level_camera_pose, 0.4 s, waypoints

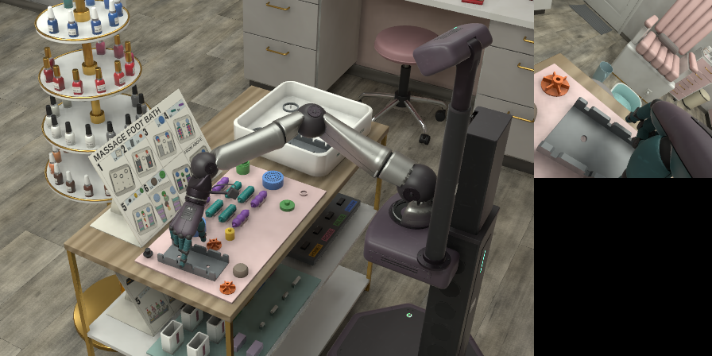R -201 1424 1572, 0 100 0, -44 0 -90, 70, tips 15 -12 123, 15 103 124, 6 44 74, -10 40 66, -21 39 60. Base. Camera 1474, 0 60 80, 100 0 0
R450856643500600500456500410070t500500500i500500500m500500500r500500500l500500500 B500500500

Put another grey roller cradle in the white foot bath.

R450860643500600500456500410070i500501500r500500499
